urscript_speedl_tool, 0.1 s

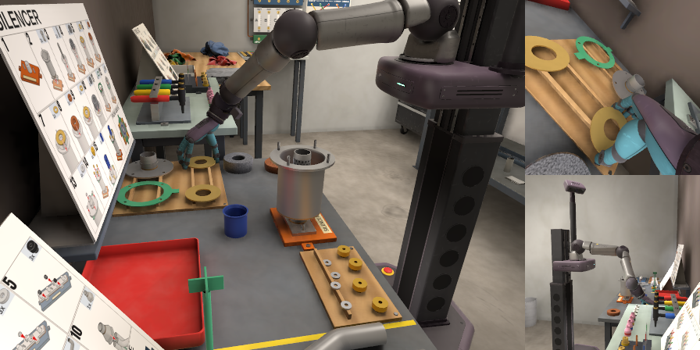R -182 453 1053, 0 100 0, -90 0 -44, 88, tips 15 -4 124, 21 99 126, 4 98 125, -13 94 121, -28 96 106. Base. Camera 469, 1 42 91, 100 -2 0

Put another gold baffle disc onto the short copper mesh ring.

speedl(in_tool([0.000, 0.000, 0.000, 0.00, 0.00, 0.00]), a=5)
rq_move(61)
set_thumb([0.000, 0.000, 0.000])
set_index([0.000, 0.000, 0.000])
set_middle([0.000, 0.000, 0.000])
set_ring([0.000, 0.000, 0.000])
set_little([0.000, 0.000, 0.000])
set_base([0.000, 0.000, 0.00])
